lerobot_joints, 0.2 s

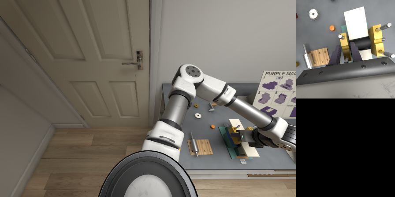R joints 17 95 102 110 110 93 -128, 487 -441 104, 43 1 -90, 0 -100 -1, 29. Torso joints 684. Base. Head 0 50. Camera 247 0 671, 64 0 -77, 0 -100 0
{"j1.pos": 17.3, "j2.pos": 94.5, "j3.pos": 102.0, "j4.pos": 109.8, "j5.pos": 109.6, "j6.pos": 93.2, "j7.pos": -128.3, "grip.pos": 26, "t1.pos": 683.7, "forward.pos": 0.0, "left.pos": 0.0, "turn_left.pos": 0.0, "pan.pos": 0.1, "tilt.pos": 50.1}

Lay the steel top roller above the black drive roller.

{"j1.pos": 17.3, "j2.pos": 96.3, "j3.pos": 99.7, "j4.pos": 110.8, "j5.pos": 106.9, "j6.pos": 95.2, "j7.pos": -128.2, "grip.pos": 26, "t1.pos": 683.7, "forward.pos": 0.0, "left.pos": 0.0, "turn_left.pos": 0.0, "pan.pos": 0.1, "tilt.pos": 50.0}
